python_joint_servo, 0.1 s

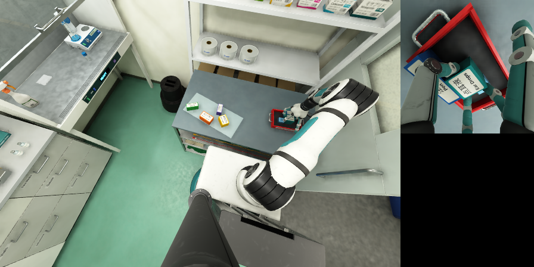R joints 27 66 72 0 42 -123, 630 -289 57, 0 0 -100, -10 99 0, 60, tips 0 -36 147, 105 -34 136, 22 32 147, -22 32 146, -104 -33 136. Torso joints 861. Base. Camera -3 201 932, 34 11 -93, 30 -95 0
arm.servo_j([0.471, 1.157, 1.253, 0.003, 0.734, -2.148])
arm.gripper.move(0.060)
arm.move_thumb(0.000, -0.036, 0.147)
arm.move_index(0.105, -0.034, 0.136)
arm.move_middle(0.022, 0.032, 0.147)
arm.move_ring(-0.022, 0.032, 0.146)
arm.move_little(-0.104, -0.033, 0.136)
torso.move(0.861)
base.move(0.000, 0.000, 0.000)

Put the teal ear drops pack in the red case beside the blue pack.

arm.servo_j([0.471, 1.161, 1.252, 0.003, 0.729, -2.148])
arm.gripper.move(0.045)
arm.move_thumb(0.000, -0.032, 0.145)
arm.move_middle(0.020, 0.029, 0.146)
arm.move_ring(-0.020, 0.029, 0.145)
arm.move_little(-0.105, -0.034, 0.136)
